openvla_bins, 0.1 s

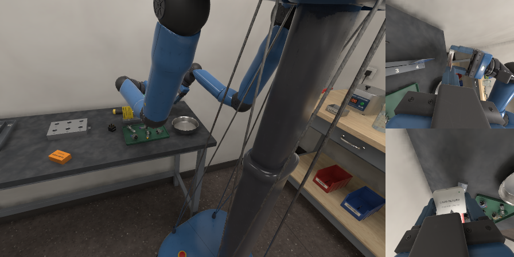R -125 -187 1156, -61 55 56, 42 83 -36, 69. L -190 -189 1075, 57 6 82, 70 -55 -45, 0. Base. Camera 608, 8 -84 -54

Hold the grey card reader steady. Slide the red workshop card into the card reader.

128 128 128 128 128 128 161 131 128 131 128 128 128 1 128 128 128
